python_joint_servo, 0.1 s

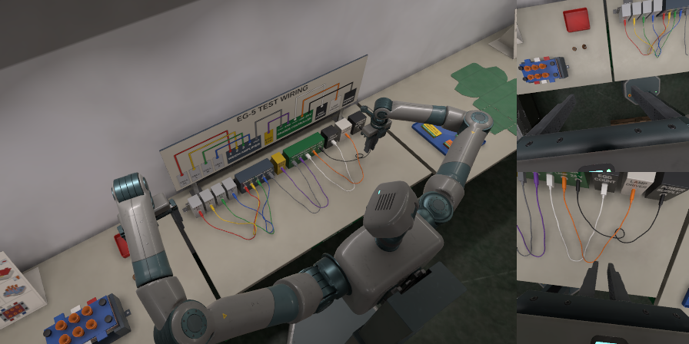R joints 100 72 -102 114 92 -86 42, 509 -440 193, 0 0 -100, -1 -100 0, 21. L joints 0 125 17 91 127 -103 11, 428 550 543, 0 0 -100, 0 -100 0, 128. Torso joints 787. Base. Camera -134 508 1513, 50 -28 -82, -53 -85 -4
right.servo_j([1.743, 1.258, -1.782, 1.983, 1.599, -1.504, 0.729])
right.gripper.move(0.021)
left.servo_j([-0.001, 2.184, 0.297, 1.586, 2.209, -1.801, 0.188])
left.gripper.move(0.128)
torso.move(0.787)
base.move(0.000, 0.000, 0.000)

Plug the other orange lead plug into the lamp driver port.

finish()
